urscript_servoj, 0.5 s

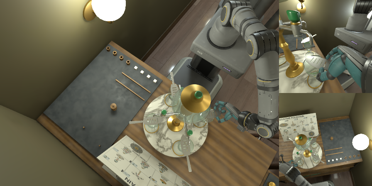R joints -35 55 15 79 141 -96 33, 410 178 150, 44 -46 -77, -72 -69 1, 21, tips 14 15 91, 14 60 92, 5 37 57. Torso joints 587. Base. Camera 798 43 1044, -27 -21 -94, -60 80 0
servoj([-0.6097, 0.9678, 0.2698, 1.3741, 2.4556, -1.6819, 0.5723])
rq_move(188)
set_thumb([0.014, 0.015, 0.091])
set_index([0.014, 0.060, 0.092])
set_middle([0.005, 0.037, 0.057])
set_torso([0.587])
set_base([0.000, 0.000, 0.0000])

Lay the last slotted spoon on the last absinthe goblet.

servoj([-0.5854, 0.9800, 0.2578, 1.3574, 2.4544, -1.6795, 0.5610])
rq_move(199)
set_thumb([0.014, 0.017, 0.090])
set_index([0.014, 0.056, 0.090])
